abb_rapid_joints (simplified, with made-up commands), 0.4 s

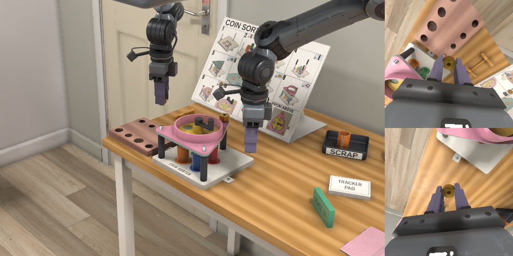R joints 69 37 -128 124 -53 -41 -142, 204 -179 121, 0 0 -100, 76 65 0, 28. L joints 58 45 -110 122 -62 -41 101, 236 192 126, 1 0 -100, 85 52 1, 28. Torso joints 692. Base. Camera -777 -927 770, 64 63 -44, 70 -71 2
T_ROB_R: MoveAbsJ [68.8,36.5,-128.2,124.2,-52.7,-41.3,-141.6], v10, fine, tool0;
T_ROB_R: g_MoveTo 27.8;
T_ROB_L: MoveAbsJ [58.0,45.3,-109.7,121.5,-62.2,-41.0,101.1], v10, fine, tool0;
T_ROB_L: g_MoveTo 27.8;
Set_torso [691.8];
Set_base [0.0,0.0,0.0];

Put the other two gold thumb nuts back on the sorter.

T_ROB_R: MoveAbsJ [68.6,25.1,-127.5,126.9,-61.4,-42.4,-139.7], v150, fine, tool0;
T_ROB_R: g_MoveTo 0.0;
T_ROB_L: MoveAbsJ [57.3,30.1,-113.7,125.6,-72.5,-46.1,129.3], v300, fine, tool0;
T_ROB_L: g_MoveTo 0.1;
Set_base [0.0,0.1,0.0];
